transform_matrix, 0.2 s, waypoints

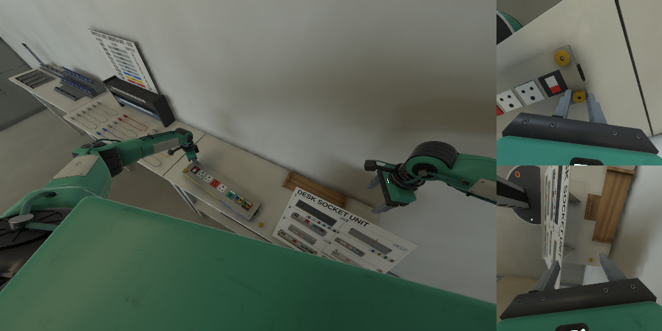R 445 -333 342, 0 0 -100, 100 5 0, 79. L 618 473 56, 0 0 -100, 80 60 0, 32. Base. Head 14 55. Camera 125 18 856, 55 14 -82, 24 -97 0
right matrix: -0.049 0.999 -0.001 0.445 0.999 0.049 -0.003 -0.333 -0.003 -0.001 -1.000 0.342; gripper: 0.079
left matrix: -0.602 0.799 0.004 0.618 0.799 0.602 -0.002 0.473 -0.004 0.002 -1.000 0.056; gripper: 0.032
base: 0.000 0.000 0.000
head: 0.246 0.962

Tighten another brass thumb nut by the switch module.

right matrix: -0.049 0.999 -0.001 0.445 0.999 0.049 -0.002 -0.333 -0.002 -0.001 -1.000 0.342
left matrix: -0.905 0.425 0.004 0.618 0.425 0.905 0.000 0.473 -0.004 0.002 -1.000 0.056
